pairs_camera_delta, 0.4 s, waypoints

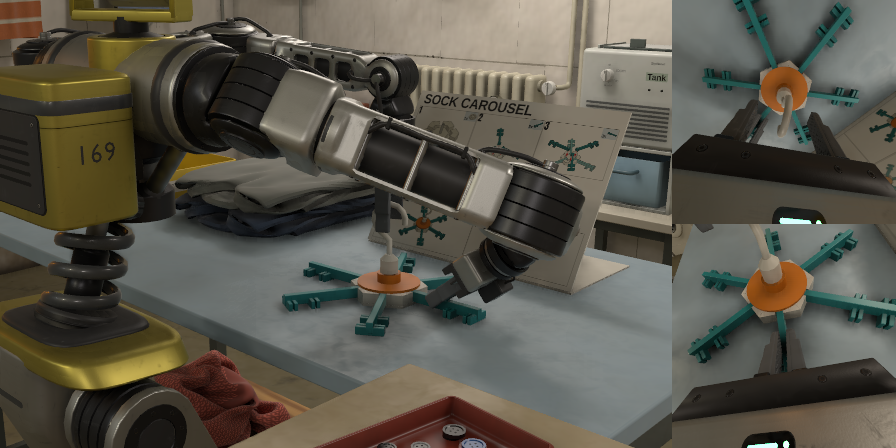R 150 107 1305, -58 48 66, 67 -19 72, 9. L 80 -10 1338, 0 96 26, 30 -25 92, 70. Base. Camera 1269, 0 -96 -26

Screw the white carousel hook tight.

R: position x=+0 y=+0 z=+0 rotation rx=+0.0 ry=+0.1 rz=+0.0 grip=-9 | L: position x=+0 y=-1 z=+0 rotation rx=+0.0 ry=-4.6 rz=-1.3
